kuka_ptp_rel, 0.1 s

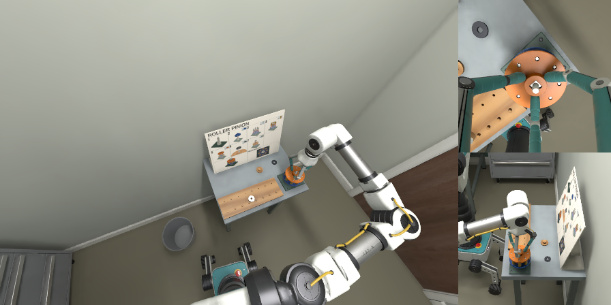R joints 95 82 -71 100 -89 104 -9, 475 -449 900, 0 0 -100, -90 -44 0, 33, tips 0 -22 199, 20 12 199, -20 12 199. Torso joints 219. Base. Camera 193 -27 1725, 50 -12 -86, -24 -97 -1

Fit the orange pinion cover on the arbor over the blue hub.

GRIP(45.1)
